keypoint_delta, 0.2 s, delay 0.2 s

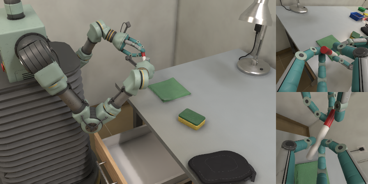R 44 725 1250, 19 27 95, 92 -38 -8, 7, tips 0 -25 146, 6 1 147, -4 1 147. L 14 688 1315, 88 38 -28, 3 -65 -76, 20, tips 0 37 146, 7 -4 147, -7 -4 147. Camera 1576, 0 58 82, 100 0 0

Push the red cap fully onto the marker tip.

R500500500487505501513495499t500518493i473487479m525486480 L496489513501498496500504503t500502500i499500500m501500500
